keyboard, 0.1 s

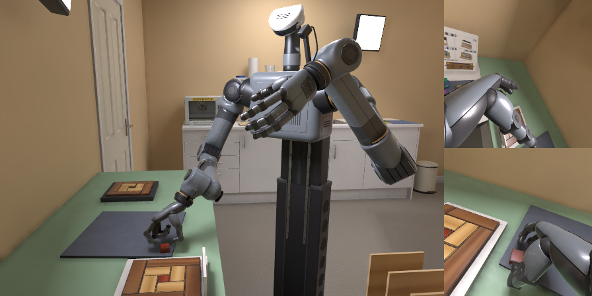R -179 493 908, 5 92 -38, -100 5 -2, 24, tips 17 18 108, 26 74 109, 6 44 75, -13 40 67. L 66 55 684, -83 43 34, 20 -35 92, 96, tips 17 13 122, 29 -106 123, 6 -107 125, -18 -107 121. Base. Camera 524, 0 20 98, 100 0 0

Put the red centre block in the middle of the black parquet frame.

R> f2 x1
